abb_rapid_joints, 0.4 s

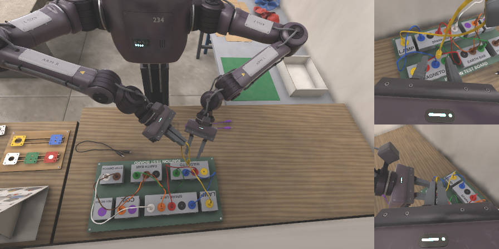R joints 102 36 -106 116 -22 -14 -75, 507 94 1143, 43 73 -53, 86 -51 0, 2. L joints 93 68 -113 129 -25 -33 -77, 511 143 1037, 68 -33 -65, -43 -90 0, 36. Torso joints 808. Base. Camera 769 37 1722, -49 12 -87, 9 99 9
T_ROB_R: MoveAbsJ [102.4,36.1,-106.3,116.1,-22.3,-14.0,-75.1], vmax, fine, tool0;
T_ROB_R: g_MoveTo 2.1;
T_ROB_L: MoveAbsJ [92.7,68.1,-112.5,128.9,-24.5,-32.9,-76.6], vmax, fine, tool0;
T_ROB_L: g_MoveTo 35.5;
Set_torso [807.7];
Set_base [0.0,0.0,0.0];

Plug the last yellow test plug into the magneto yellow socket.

T_ROB_R: MoveAbsJ [102.4,36.2,-106.3,116.3,-22.4,-14.1,-75.0], vmax, fine, tool0;
T_ROB_R: g_MoveTo 0.0;
T_ROB_L: MoveAbsJ [90.1,64.0,-112.4,125.0,-19.2,-33.9,-79.0], vmax, fine, tool0;
Set_base [-0.1,0.0,0.0];
